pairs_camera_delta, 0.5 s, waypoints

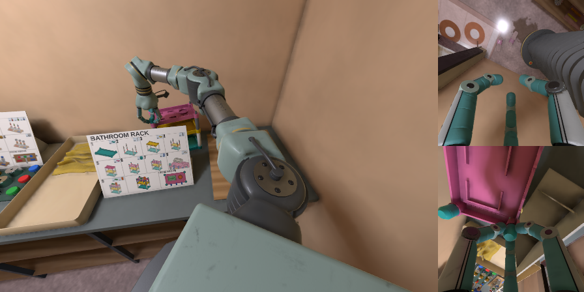R -325 -126 747, -13 64 76, 13 77 -62, 20, tips 0 -19 146, 15 8 144, -16 8 146. L -383 418 16, 0 74 68, 39 -62 68, 34, tips 0 25 146, 21 -12 147, -21 -13 147. Base. Head -67 43. Camera 679, 0 -74 -68

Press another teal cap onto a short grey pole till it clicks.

R: position x=+8 y=-18 z=-19 rotation rx=-0.1 ry=-0.6 rz=-1.5 grip=+25 thumb thumb_x=+0 thumb_y=-11 thumb_z=+0 index index_x=+12 index_y=+8 index_z=+2 middle middle_x=-9 middle_y=+7 middle_z=+0 | L: position x=+1 y=-1 z=+0 rotation rx=+0.1 ry=-0.1 rz=+0.0 thumb thumb_x=+0 thumb_y=+0 thumb_z=+0 index index_x=+0 index_y=+0 index_z=+0 middle middle_x=+0 middle_y=+0 middle_z=+0 | base forward=+0 left=+0 turn_left=+0.0
